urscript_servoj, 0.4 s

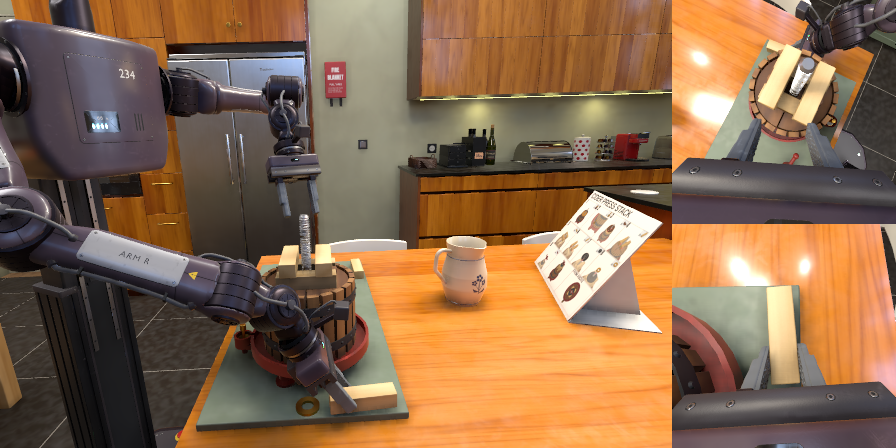R joints 42 11 -60 48 -28 -27 -130, 637 -25 818, 46 28 -85, 52 -85 0, 32. L joints 80 64 -81 125 -67 -12 -75, 462 156 1096, 33 -30 -90, -67 -75 0, 54. Torso joints 865. Base. Camera 854 -511 1265, -41 88 -25, 91 41 -3
servoj([0.7260, 0.1899, -1.0434, 0.8403, -0.4825, -0.4777, -2.2644]) # right
rq_move(182) # right
servoj([1.3950, 1.1122, -1.4172, 2.1763, -1.1658, -0.2041, -1.3011]) # left
rq_move(130) # left
set_torso([0.865])
set_base([0.000, 0.000, 0.0000])

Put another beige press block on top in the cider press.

servoj([0.7265, 0.1898, -1.0431, 0.8400, -0.4836, -0.4777, -2.2639]) # right
rq_move(254) # right
servoj([1.3577, 1.1903, -1.4217, 2.2164, -1.1707, -0.3328, -1.0676]) # left
set_base([0.000, 0.000, -0.0004])
